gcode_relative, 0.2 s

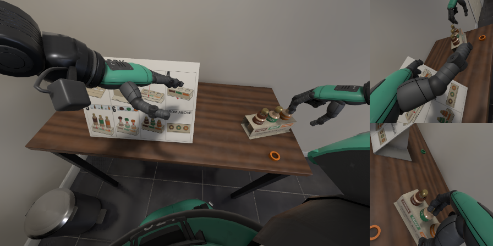R 272 -492 162, 3 0 -100, 92 39 3, 52, tips 15 13 125, 24 81 125, 6 80 126, -10 40 66, -21 39 60. L 368 -15 240, 5 -12 -99, -38 91 -13, 82, tips 116 -44 45, 27 -143 97, 3 -139 116, -7 -127 114, -17 -39 55. Base. Camera 120 -24 488, 57 -20 -80, -29 -96 3

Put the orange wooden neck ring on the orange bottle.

T1 G91 G1 X-30.1 Y19.4 Z-23.9 A0.1 B0.1 C4.7 S52.3
T2 G91 G1 X0.0 Y0.0 Z0.0 A0.0 B0.0 C0.0 S81.4
